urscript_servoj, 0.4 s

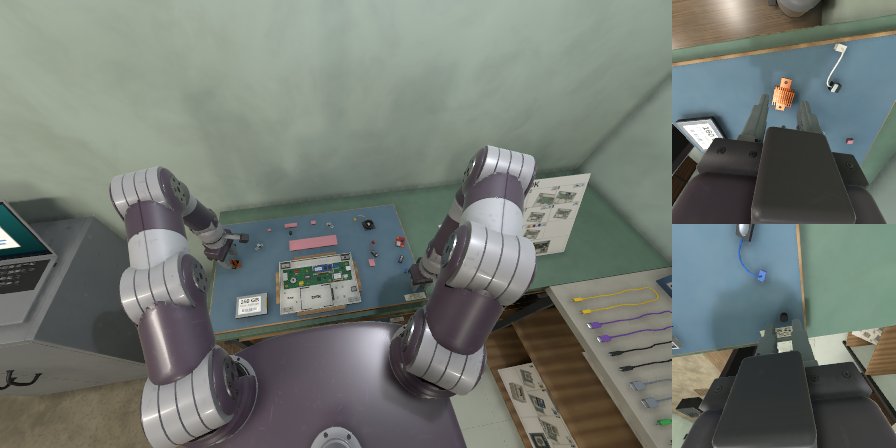R joints 32 35 38 111 -2 -4 -31, 288 -331 53, 0 0 -100, 0 -100 0, 24. L joints 13 65 -4 97 0 21 58, 483 284 57, 0 0 -100, 95 -31 0, 42. Torso joints 824. Base. Camera 15 -12 850, 57 -9 -81, -16 -99 0
servoj([0.5636, 0.6170, 0.6580, 1.9448, -0.0272, -0.0781, -0.5359]) # right
rq_move(191) # right
servoj([0.2242, 1.1325, -0.0653, 1.6969, 0.0074, 0.3750, 1.0203]) # left
rq_move(141) # left
set_torso([0.824])
set_base([0.000, 0.000, 0.0000])

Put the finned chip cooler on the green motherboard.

servoj([0.5635, 0.6171, 0.6583, 1.9444, -0.0246, -0.0779, -0.5383]) # right
servoj([0.2229, 1.1364, -0.0646, 1.6932, 0.0015, 0.3742, 1.0272]) # left
set_base([0.000, 0.000, -0.0002])
